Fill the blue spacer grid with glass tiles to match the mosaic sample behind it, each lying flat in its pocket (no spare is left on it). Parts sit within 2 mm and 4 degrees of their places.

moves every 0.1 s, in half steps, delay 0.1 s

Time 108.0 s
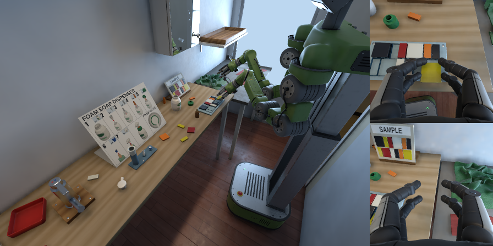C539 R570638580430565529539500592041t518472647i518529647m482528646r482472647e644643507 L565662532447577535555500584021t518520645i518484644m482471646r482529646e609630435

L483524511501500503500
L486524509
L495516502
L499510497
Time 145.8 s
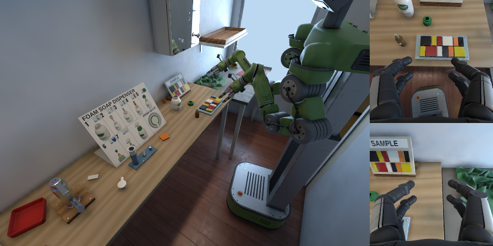C539 R553636583434565538550500586067t518459647i518542647m482542647r482459647e638635509 L565641495451580533555499583079t518547647i518453647m482452647r482547647e611630410

R558486588
R558480584502502501500
R551468567
R540460545502500501500
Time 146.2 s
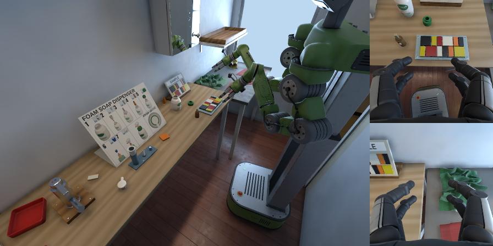C539 R566633603435565539552500585067t518459647i518542647m482542647r482459647e638631520 L565641495451580533555499583079t518547647i518453647m482452647r482547647e611630410

R526464524
R514476512502500501500e500494518
R507488504
R503496499
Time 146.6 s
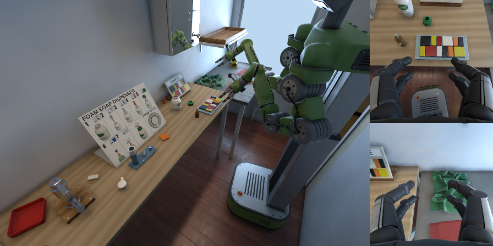C539 R572626611435564540552500585067t518459647i518542647m482542647r482459647e638627526 L565641495451580533555499583079t518547647i518453647m482452647r482547647e611630410

hold
hold
Lt500497500i500503500m500502500r500498500
Lt500495500i500505500m500504500r500496500
Li500505500m500504500
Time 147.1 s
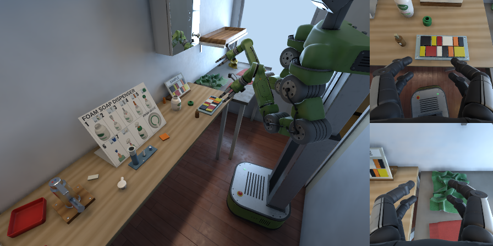C539 R572625611435564540552500585067t518459647i518542647m482542647r482459647e638627526 L565641495451580533555499583076t518546647i518454647m482453647r482547647e611630410

Lt500497500i500505500m500504500r500496500
Lt500496500i500505500m500505500r500495500
Lt500496500i500505500
Lt500496500i500505500m500505500r500495500
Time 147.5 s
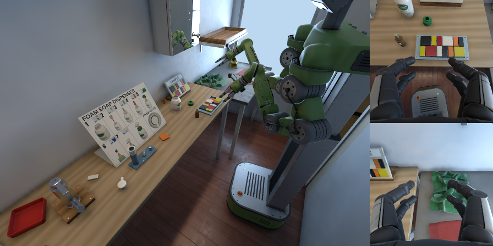C539 R572625611435564540552500585067t518459647i518542647m482542647r482459647e638627526 L565641495451580533555499583065t518541647i518460647m482458647r482541647e611630410

Lt500495500i500505500m500505500r500495500
Lt500495500i500505500m500505500r500495500
Lt500495500i500505500m500505500r500495500
Lt500495500i500505500m500505500r500495500
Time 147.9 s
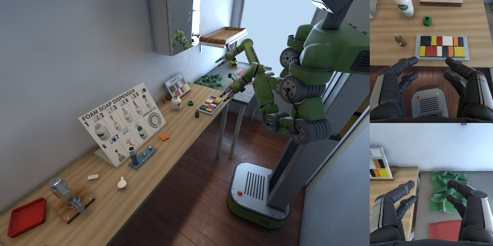C539 R572625611435564540552500585067t518459647i518542647m482542647r482459647e638627526 L565641495451580533555499583053t518535647i518466647m482463647r482536647e611630410

Lt500494500i500505500m500505500r500495500
Lt500494500i500505500m500505500r500494500
Lt500494500i500505500m500506500r500494500
Lt500494500i500505500m500506500r500494500
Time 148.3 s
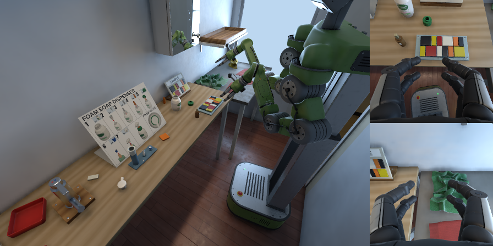C539 R572625611435564540552500585067t518459647i518542647m482542647r482459647e638627526 L565641495451580533555499583041t518528647i518471647m482469647r482530647e611630410

Lt500494500i500505500m500506500r500494500
Lt500494500i500505500m500506500r500494500
Lt500494500i500505500m500506500r500494500
Lt500494500i500505500m500506500r500494500
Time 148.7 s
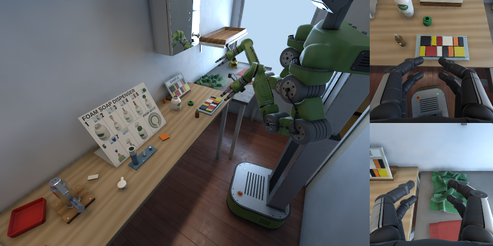C539 R572625611435564540552500585067t518459647i518542647m482542647r482459647e638627526 L565641495451580533555499583027t518520647i518477647m482476647r482523647e611630410

Lt500494500i500505500m500506500r500494500
Lt500494500i500505500m500506500r500494500
Lt500494500i500505500m500506500r500494500
Li500505500m500506500r500494500
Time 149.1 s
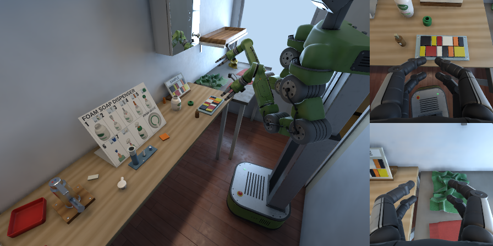C539 R572625611435564540552500585067t518459647i518542647m482542647r482459647e638627526 L565641495451580533555499583014t518513647i518483647m482483647r482516647e611630410

Li500505500m500506500r500495500
Li500503500m500502500r500498500
Li500504500m500503500r500498500
hold
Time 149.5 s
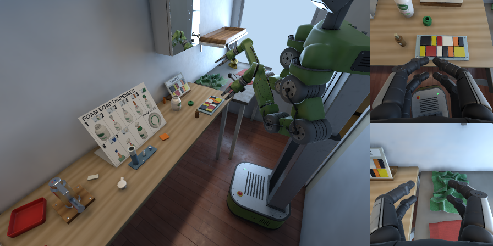C539 R572625611435564540552500585067t518459647i518542647m482542647r482459647e638627526 L565641495451580533555499583006t518510647i518488647m482488647r482511647e611630410

L495508497i500502500
L489514499
L485516499
L486518497
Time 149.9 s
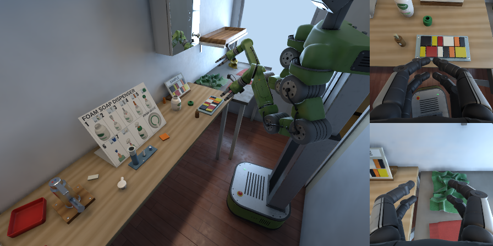C539 R572625611435564540552500585067t518459647i518542647m482542647r482459647e638627526 L563643495451580533555499583004t518510647i518490647m482490647r482510647e611631410

L487518498
L487518498
L486518497
L485516499
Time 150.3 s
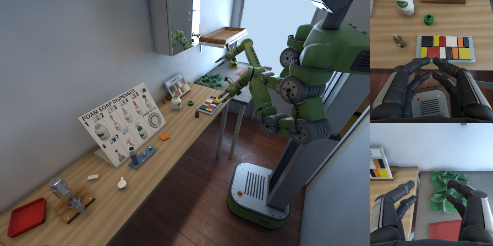C539 R572625611435564540552500585067t518459647i518542647m482542647r482459647e638627526 L560647495451581533555499583004t518510647i518490647m482490647r482510647e611632409

L487518500
L487518498
L487516498
L487516498
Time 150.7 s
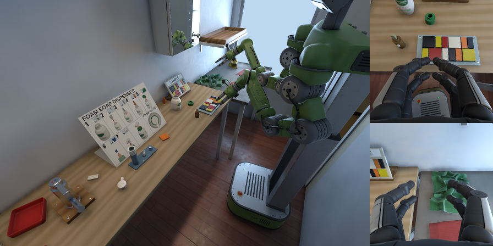C539 R572625611435564540552500585067t518459647i518542647m482542647r482459647e638627526 L557651496451581533555499583004t518510647i518490647m482490647r482510647e611634409

L486518497
L485518499
L487518500
L487516500
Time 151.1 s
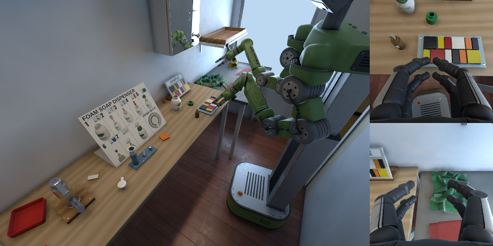C539 R572625611435564540552500585067t518459647i518542647m482542647r482459647e638627526 L554655496451581533555499583004t518510647i518490647m482490647r482510647e610635409

L487516498
L487518498
L487518498
L485516499
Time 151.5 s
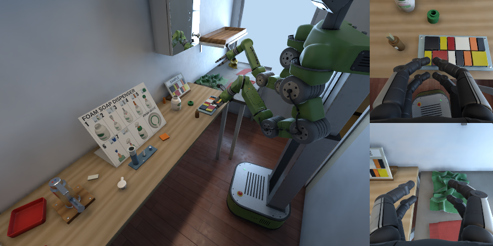C539 R572625611435564540552500585067t518459647i518542647m482542647r482459647e638627526 L550659496451581533555499583004t518510647i518490647m482490647r482510647e610636409

L485518499
L487518498
L487516498499498502500
L487516498
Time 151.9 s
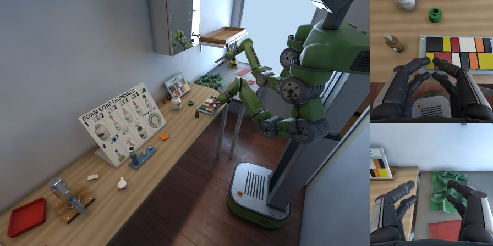C539 R572625611435564540552500585067t518459647i518542647m482542647r482459647e638627526 L547662496451581533555499583004t518510647i518490647m482490647r482510647e609638410

L492516498
L497512501
L495506502
L492502503
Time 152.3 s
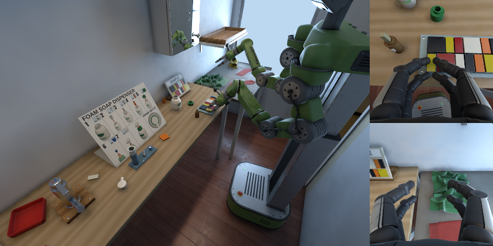C539 R572625611435564540552500585067t518459647i518542647m482542647r482459647e638627526 L545665497450580532555500584004t518510647i518490647m482490647r482510647e609639410

L491500504
L491498504
L491500504
L492500503
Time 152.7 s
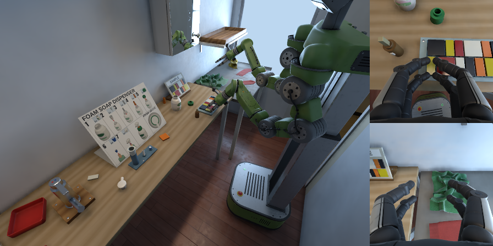C539 R572625611435564540552500585067t518459647i518542647m482542647r482459647e638627526 L543665498450580532555500584004t518510647i518490647m482490647r482510647e608638412

hold
Lr500501500
L501500498
hold
L501498498t500502500i500498500m500497500r500502500
L501486498t500508500i500492500m500491499r500508500
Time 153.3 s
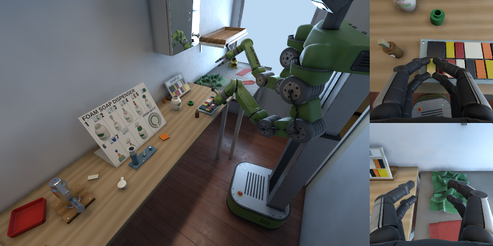C539 R572625611435564540552500585067t518459647i518542647m482542647r482459647e638627526 L542665499450580532555500584004t518510647i518490647m482490647r482510647e607638413

L504468497t500512500i500488500m500486499r500512500
L505448496m500489500
L508432493
Re500498500 L518420487i500497500e497480510
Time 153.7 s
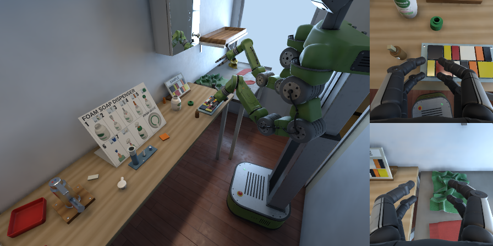C539 R572625611435564540552500585067t518459647i518542647m482542647r482459647e638627526 L543657499450580532555500584026t518521647i518479647m482478646r482521647e607636414

L532416478
L550434463m500501500
L568458452m500501500
L568478454
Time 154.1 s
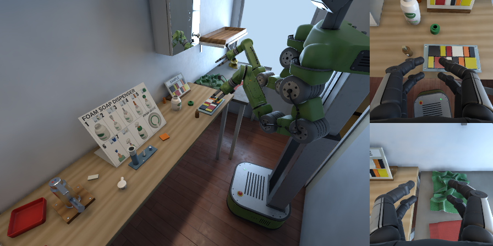C539 R572626611435564540552500585067t518459647i518542647m482542647r482459647e638627526 L551642493450580533555500584028t518522647i518478647m482477647r482522647e608632413

L559492460
L540502471
L525508481m500499500
L512506490
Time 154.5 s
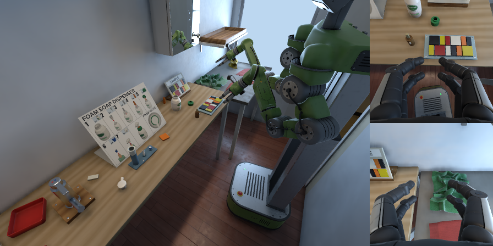C539 R572625611435564540552500585067t518459647i518542647m482542647r482459647e638627526 L562640486450580533555500584029t518522647i518477647m482478647r482522647e613631404

hold
hold
hold
hold
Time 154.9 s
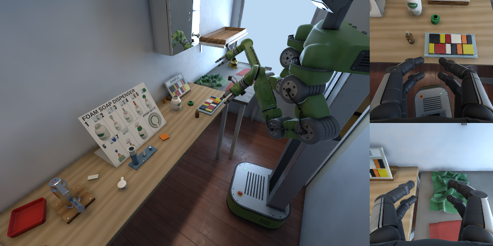C539 R572625611435564540552500585067t518459647i518542647m482542647r482459647e638627526 L563640485450580532555500584029t518522647i518477647m482477647r482522647e613631402

hold
hold
hold
hold
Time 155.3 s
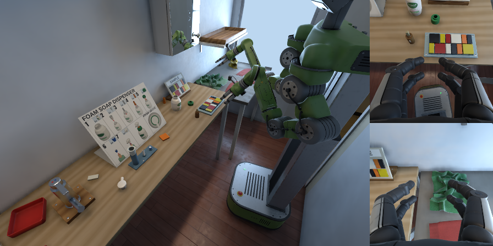C539 R572625611435564540552500585067t518459647i518542647m482542647r482459647e638627526 L563641485450580532555500584029t518522647i518477647m482477647r482522647e613631402

done
